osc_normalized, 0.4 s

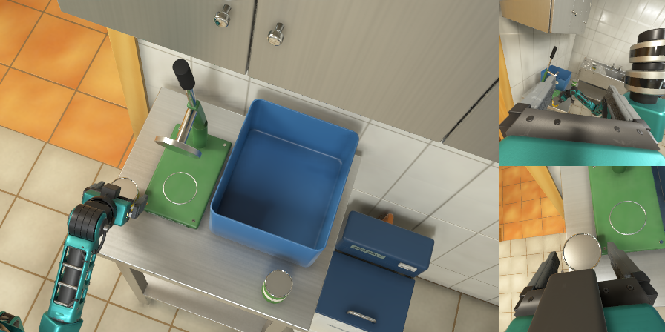R 422 -370 47, 58 3 -81, 5 -100 0, 94. L 261 66 572, 14 -98 -10, -98 -16 12, 94. Camera 68 -705 1340, 38 6 -92, 33 -94 7

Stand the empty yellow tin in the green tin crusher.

[0.105, 0.001, -0.146, 0.001, 0.003, 0.001, -0.77, 0.000, 0.000, 0.000, 0.000, 0.000, 0.000, -1.00]
